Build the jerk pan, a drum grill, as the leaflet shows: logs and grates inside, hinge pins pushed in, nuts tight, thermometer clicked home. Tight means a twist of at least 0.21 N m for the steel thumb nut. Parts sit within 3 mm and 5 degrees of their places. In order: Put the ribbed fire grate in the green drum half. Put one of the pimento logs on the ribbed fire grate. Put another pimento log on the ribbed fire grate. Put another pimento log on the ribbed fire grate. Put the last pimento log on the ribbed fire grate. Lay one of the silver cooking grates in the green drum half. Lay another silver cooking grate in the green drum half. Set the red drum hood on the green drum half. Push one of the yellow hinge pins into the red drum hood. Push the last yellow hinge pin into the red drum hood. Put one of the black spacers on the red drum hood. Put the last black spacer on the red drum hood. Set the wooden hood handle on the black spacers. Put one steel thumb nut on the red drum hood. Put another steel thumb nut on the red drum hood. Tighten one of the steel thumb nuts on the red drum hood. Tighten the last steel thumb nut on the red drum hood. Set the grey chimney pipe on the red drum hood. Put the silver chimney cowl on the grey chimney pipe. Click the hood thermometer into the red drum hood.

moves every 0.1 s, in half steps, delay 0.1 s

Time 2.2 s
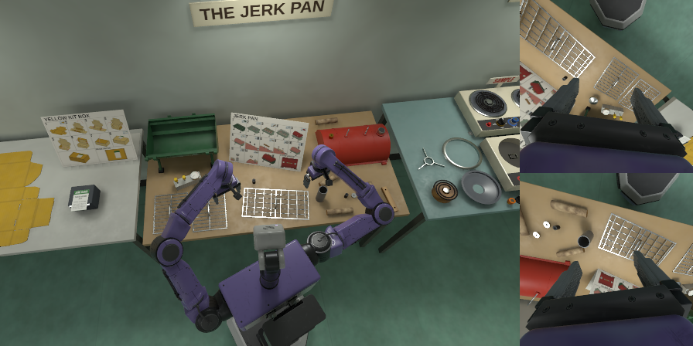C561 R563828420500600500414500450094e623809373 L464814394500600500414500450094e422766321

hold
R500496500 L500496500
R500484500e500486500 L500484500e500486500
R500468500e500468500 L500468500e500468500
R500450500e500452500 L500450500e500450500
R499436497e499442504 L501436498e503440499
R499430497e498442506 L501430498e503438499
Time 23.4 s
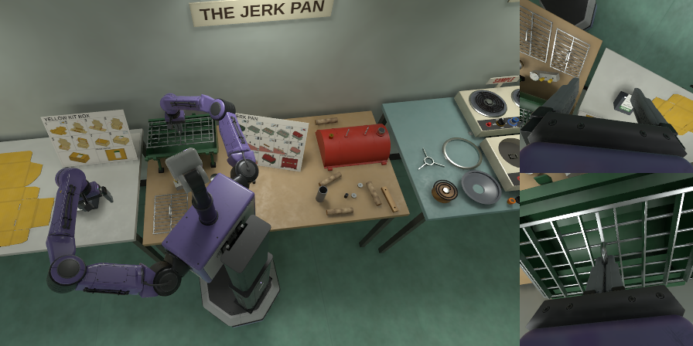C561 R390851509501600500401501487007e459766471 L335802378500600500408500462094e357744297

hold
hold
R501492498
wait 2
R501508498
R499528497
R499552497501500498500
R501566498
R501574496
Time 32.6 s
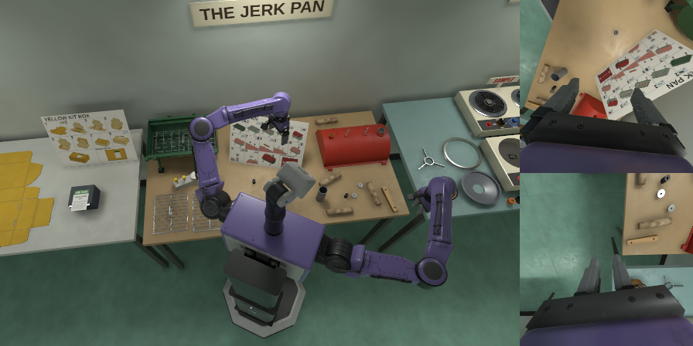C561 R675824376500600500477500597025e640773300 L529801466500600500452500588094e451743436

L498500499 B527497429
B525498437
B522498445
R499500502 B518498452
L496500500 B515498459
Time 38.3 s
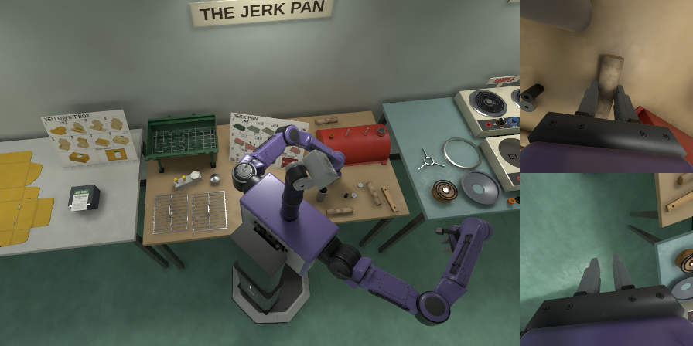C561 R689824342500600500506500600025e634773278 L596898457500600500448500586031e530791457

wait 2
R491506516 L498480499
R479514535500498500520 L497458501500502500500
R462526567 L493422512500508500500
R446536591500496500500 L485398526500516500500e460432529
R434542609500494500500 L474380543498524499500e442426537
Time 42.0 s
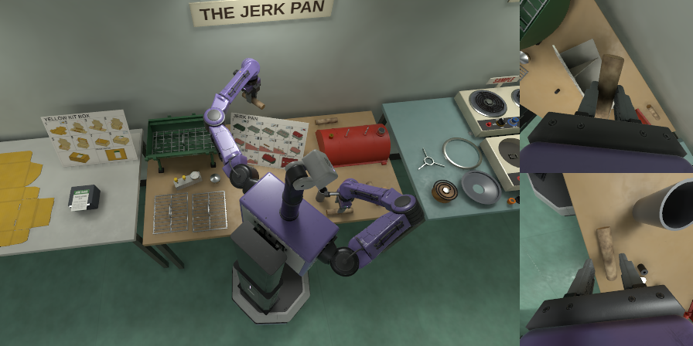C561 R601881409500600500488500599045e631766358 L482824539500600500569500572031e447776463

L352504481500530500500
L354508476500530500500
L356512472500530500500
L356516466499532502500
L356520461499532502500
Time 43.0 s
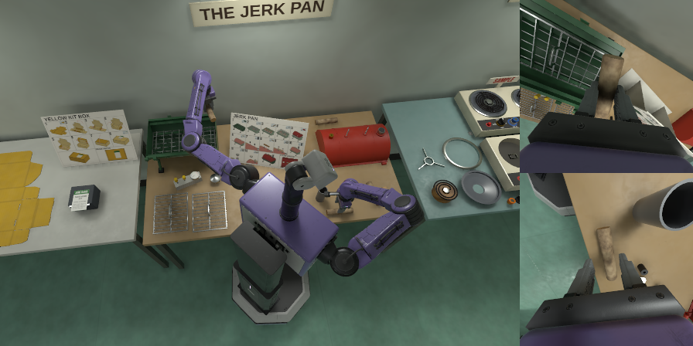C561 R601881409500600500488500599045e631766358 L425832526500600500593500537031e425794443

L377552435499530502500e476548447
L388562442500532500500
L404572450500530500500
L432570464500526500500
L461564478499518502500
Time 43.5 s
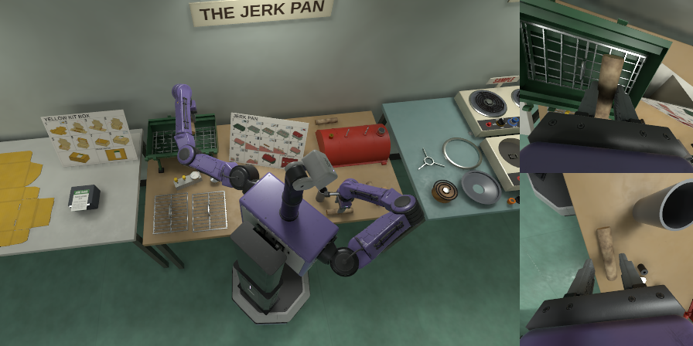C561 R601881409500600500488500599045e631766358 L403844515501600500599499517031e422803434

L484550491
L495538496
L500524500
hold
hold
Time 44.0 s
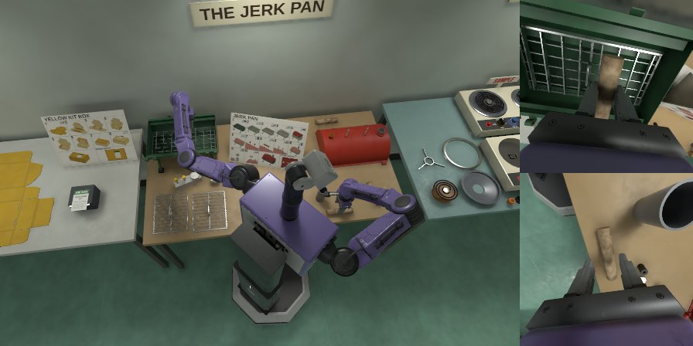C561 R601881409500600500488500599045e631766358 L401852514500600500599500512031e422805433

hold
hold
hold
hold
L499496497
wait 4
L501516498
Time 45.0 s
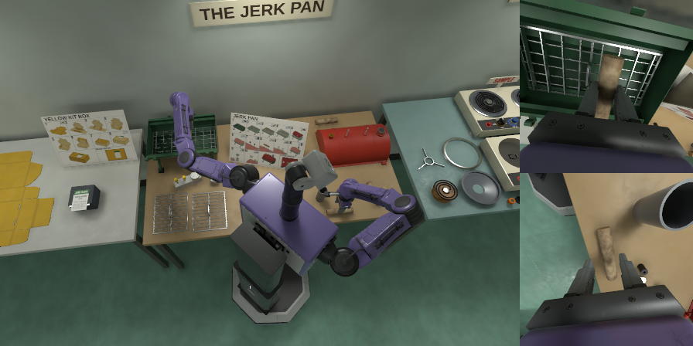C561 R601881409500600500488500599045e631766358 L401852514500600500599500512031e422805433

L501534496
L500556496501502498500e507524494
L500568496
L501576498
L501578498
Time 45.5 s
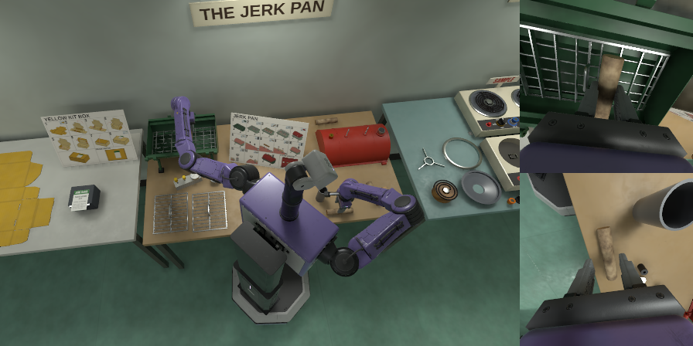C561 R601881409500600500488500599045e631766358 L401862513501600500599499512031e423808432

L501566498
L501550498
L501534498
L500524500
L500516500
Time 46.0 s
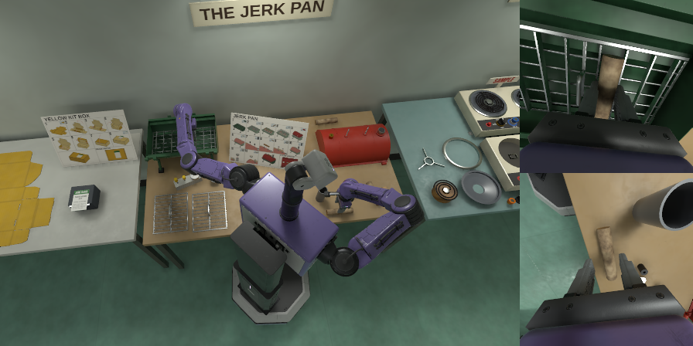C561 R601881409500600500488500599045e631766358 L401873513501600500599499512031e424810432

L500508500500500500510
L500502500500500500509e504508500
hold
hold
hold
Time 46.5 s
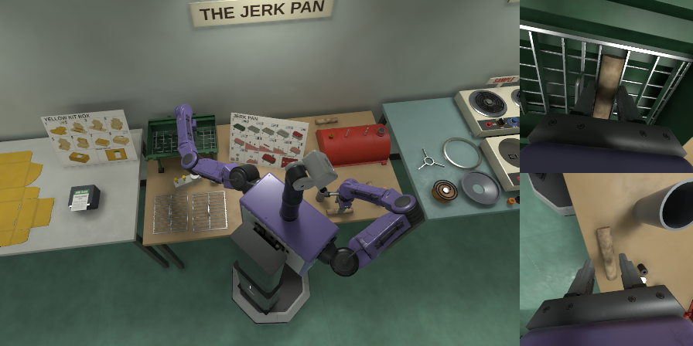C561 R601881409500600500488500599045e631766358 L401874513501600500599499512040e424811433

hold
R504516501
R506532500500502500500
R510554502
R510568502500504500500e496548520
R509570504e497552518
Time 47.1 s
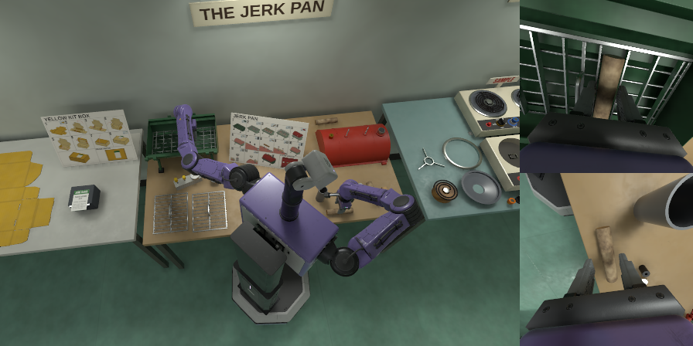C561 R602886410500600500489500599045e631771360 L401874513501600500599499512040e424811433

R506566500e495550517
R503552499e494540515
R500538500e496530509
R500522500e498520506
hold
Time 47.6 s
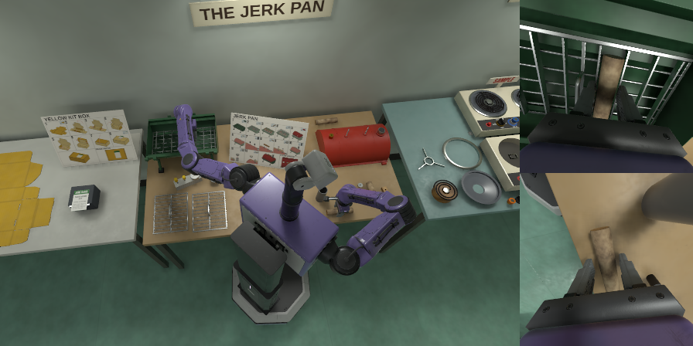C561 R603897410500600500490500599045e630779363 L401874513501600500599499512040e424811433

hold
hold
R500500500500500500460
R500500500500500500460
R500500500500500500460
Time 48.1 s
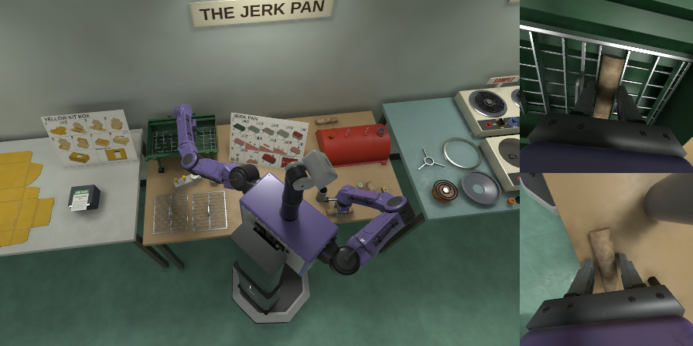C561 R603898410500600500490500599031e630779363 L401874513501600500599499512040e424811433

hold
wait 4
R500482500 L501480498
R503462499 L501462498500498500500
R512430498 L504440500502492501500
R526408493e522436455 L512430498502484501500
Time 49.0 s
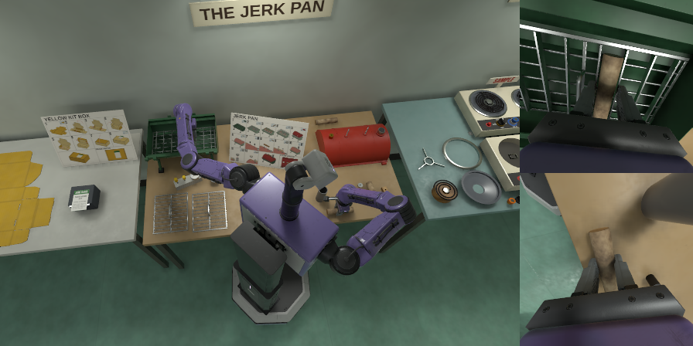C561 R603894410500600500490500600031e630775362 L401870513500600500599500513040e423810432

R554398489e532436435 L529428497500472500500
R580402483e539444419 L551430492500462500500
R602414476e540456411 L571436490498454499500
R614424473e537466407 L587442488500450500500
R619430468e534474406 L596448487498450499500
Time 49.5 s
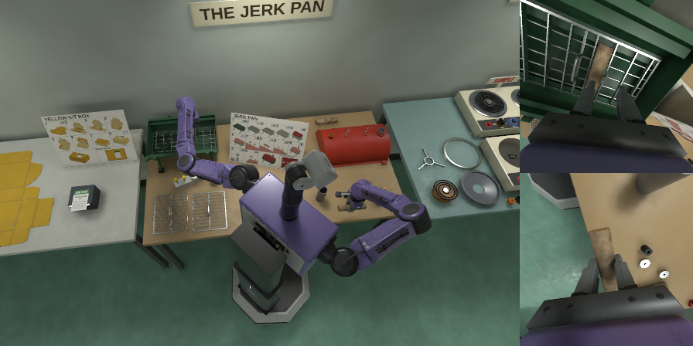C561 R618875406500600500490500599031e637764346 L411856512500600501593500537040e420807428

R618432463e529480406 L600452486498448499500
R617434456e524486408 L607454487498448499500
R616436452e518486406 L609456486500448500500
R613436444e514488406 L614458485500450500500
R609436438e509492407 L614460485499450497500
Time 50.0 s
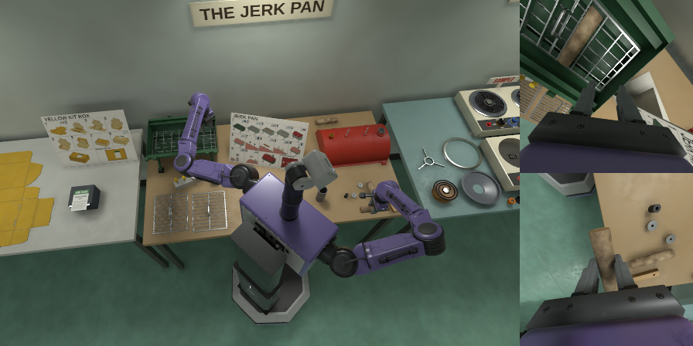C561 R642862398500600500490500599031e642761327 L431847509499600501574500567040e418803426

R605436432e505494407 L614460485499448497500
R603438425e501498408 L614462485499448497500
R599438421e497500406 L616462486498448499500
R595438415e494506409 L616462486498448499500
R589438408e490510408 L614460485498448499500
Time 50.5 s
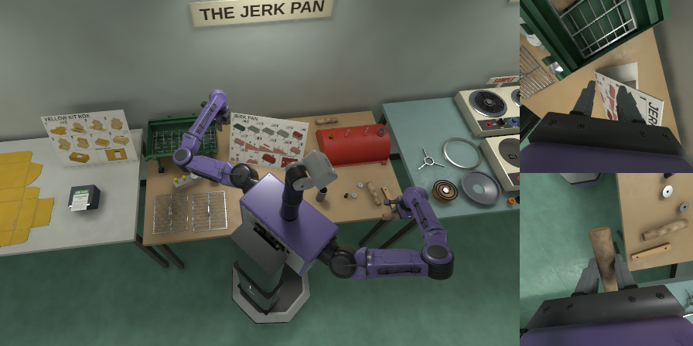C561 R662849383500600501490499599031e642761308 L454839506499600500547500588040e418796431

R585438403e485512408 L614460485501448498500
R578438398e483520409 L612460485501448498500
R572440395e481528413 L612460485501448498500
R569440392 L612462485498448499500
R567442391 L613460487498450499500
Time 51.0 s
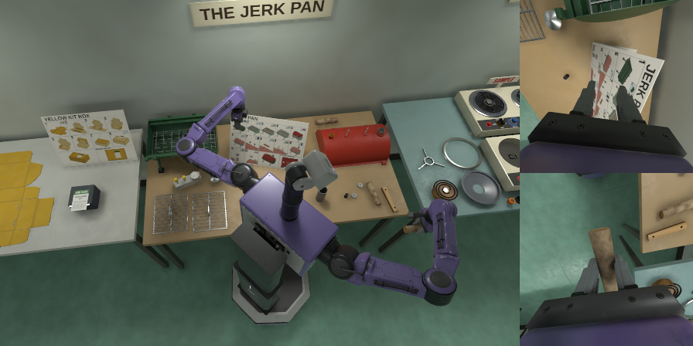C561 R677837363500600501490499599031e639765289 L476831502500600500513500599040e422789439

R564444394 L610462488500450500500
R557448400 L602464487500454500500
R546456417 L584470489501462498500
R534466438 L561478492501470498500
R519480463 L536488495
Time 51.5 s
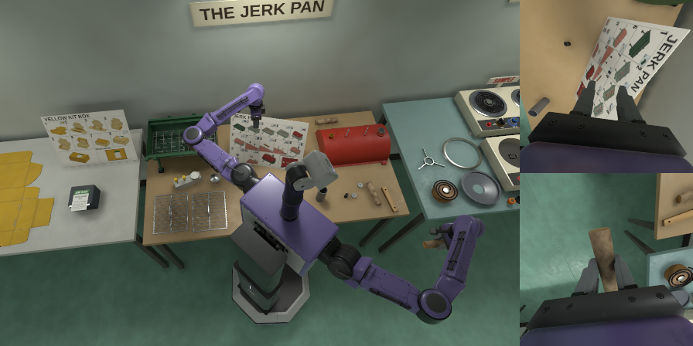C561 R688827344500600501490499599031e635773278 L496824500500600500483500599040e430785450

hold
L504500500498498499500
L500500500
hold
L500500500500500500500
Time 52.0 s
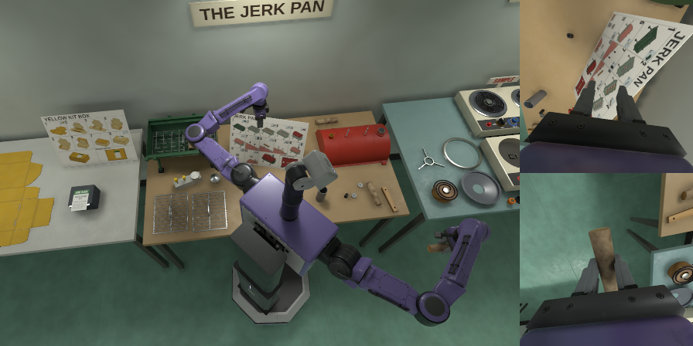C561 R689826342500600500490500599031e634773278 L498824500500600500479500598040e431784451

R500498500 B500500497
B499500490
B499500478
R501498498 B498500464
R500500496 L501498498 B498500451
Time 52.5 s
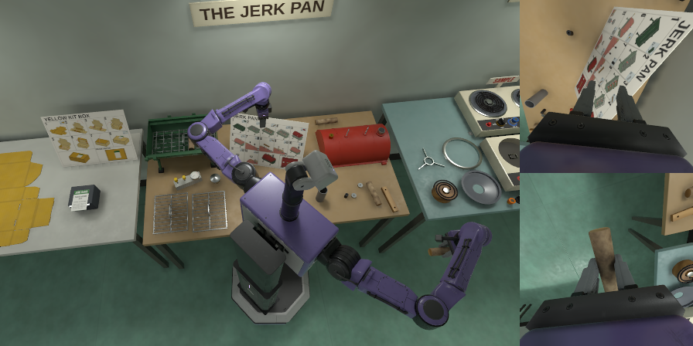C561 R688826333500600500495500600031e631773272 L505824501500600500484500599040e437784455

R502500494 L503498497 B498500442
R500500496 B498500433
L503500499 B497500426
R499500497 L502500501 B496500421
R499498497500502500500 B496500416
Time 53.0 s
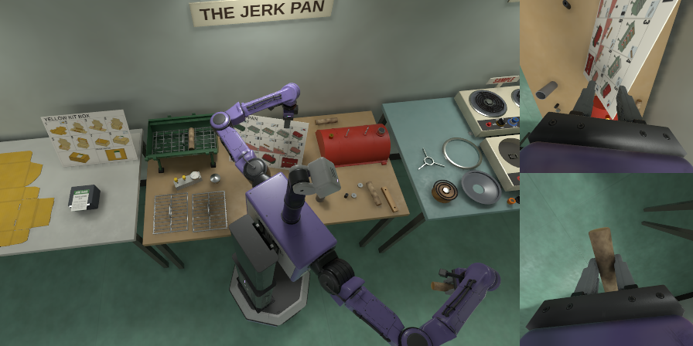C561 R680826293500600500518500598031e609774247 L541824498500600500507500600040e463784470

B497500413
B497500413
R500500500 B496500416
B496500420
B496500424
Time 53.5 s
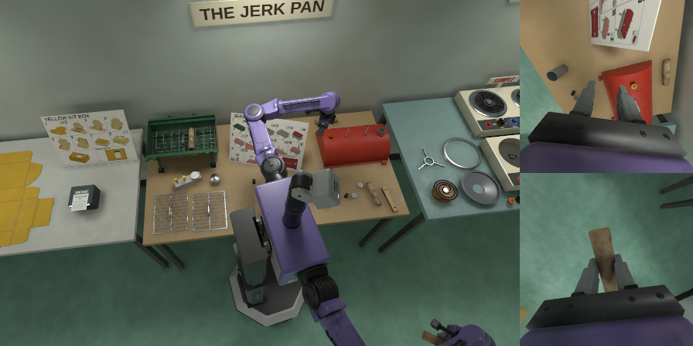C561 R657826247500600500546500589031e576774223 L583824484500600500536500593040e500784480

B497500431
B497500441
B497500452
R503498503 B498499464
L497500503 B498499476
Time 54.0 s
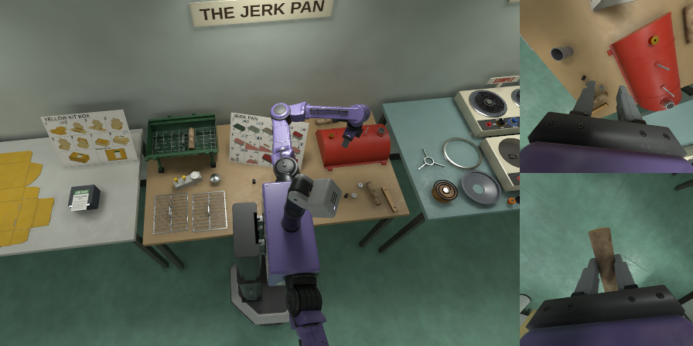C561 R634826221500600500563500578031e550774214 L607823468500600500553500585040e526784480

B499499488
R503500503500498500500 L496500505 B503499501
B513499511
R503500503 B526500523
R507502503 B538501536
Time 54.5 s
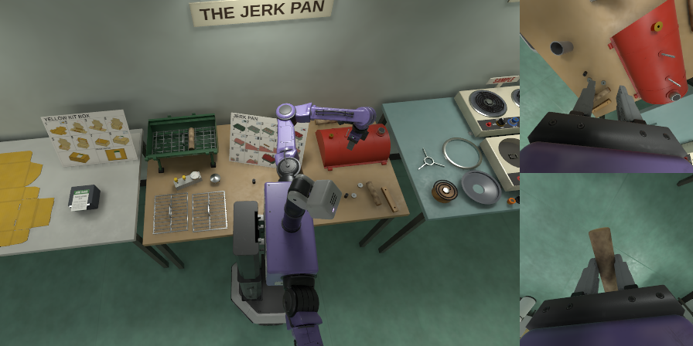C561 R636826220501600500563499577031e553773213 L612823467500600500554500584040e532784480

R511504504 B548502548
R510502506 L507506505 B557503554
L500504504 B564504559
B569505562
B572506562
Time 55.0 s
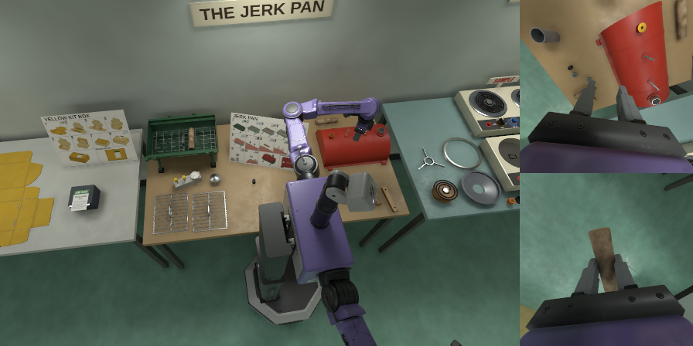C561 R684826244500600500550500587031e602773224 L620823484500600500540500592040e538784483

B573506560
B571506556
B566505551
B560505546
B552504538
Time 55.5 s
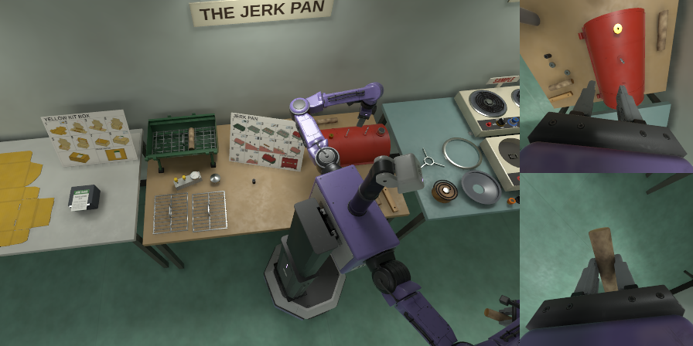C561 R734827283499600500533500595031e658773247 L626824506500600500522500598040e545784489

R494496498 B543503530
B532503520
R495496496 L497496497 B519502511
R494496493 L498496495
hold
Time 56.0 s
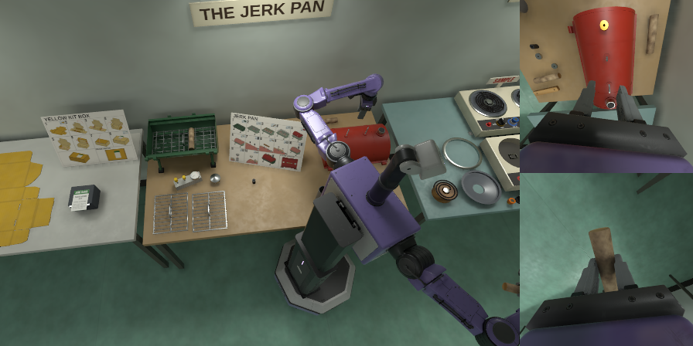C561 R752827300499600500526500597031e678773258 L629824515500600500515500599040e549784492

hold
hold
hold
hold
hold
